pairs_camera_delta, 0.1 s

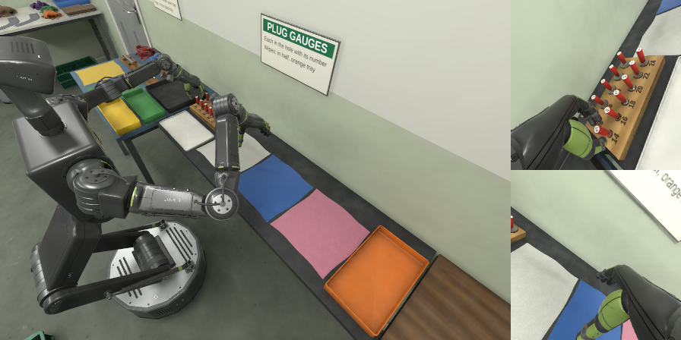R -15 -124 925, 1 66 75, 77 -49 41, 96, tips 15 -12 123, 21 106 124, 4 106 125, -13 107 122, -28 104 102. L -317 -394 1293, 2 62 78, -98 15 -9, 27, tips 15 -25 124, 24 -68 125, 6 -68 126, -10 -40 66, -21 -39 59. Base. Camera 794, -1 -66 -75

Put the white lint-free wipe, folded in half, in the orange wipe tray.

R: position x=+0 y=+0 z=+0 rotation rx=+0.1 ry=+0.0 rz=+0.0 | L: position x=-1 y=-10 z=-12 grip=+1 thumb thumb_x=+0 thumb_y=+0 thumb_z=+0 index index_x=+0 index_y=+0 index_z=+0 middle middle_x=+0 middle_y=+0 middle_z=+0 ring ring_x=+0 ring_y=+0 ring_z=+0 little little_x=+0 little_y=+0 little_z=+0
